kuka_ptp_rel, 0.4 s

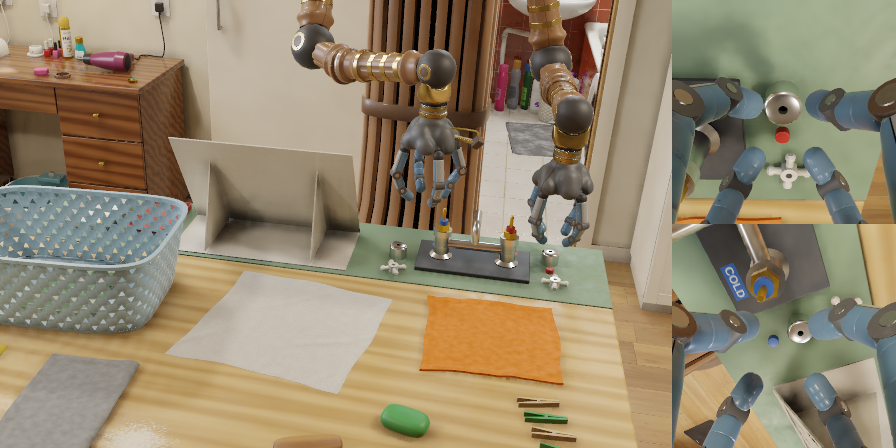R joints 0 28 -59 86 25 -101 121, 529 148 168, -1 0 -100, 50 -86 0, 59, tips 0 -39 179, 40 -1 179, 0 39 179, -39 0 179. L joints -50 -17 62 104 15 -95 -48, 445 434 78, 0 0 -100, -79 61 0, 53, tips 0 37 178, 36 0 178, 0 -36 179, -37 0 179. Torso joints 619. Base. Camera 2168 461 899, -85 -27 -44, -32 95 2

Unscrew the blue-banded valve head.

R: PTP_REL {A1 -9.01, A2 0.02, A3 7.66, A4 -4.03, A5 -2.25, A6 0.72, A7 31.75}
R: GRIP(59.5)
L: PTP_REL {A1 0.02, A2 -0.02, A3 -0.12, A4 0.00, A5 -0.03, A6 0.05, A7 0.09}
L: GRIP(54.0)
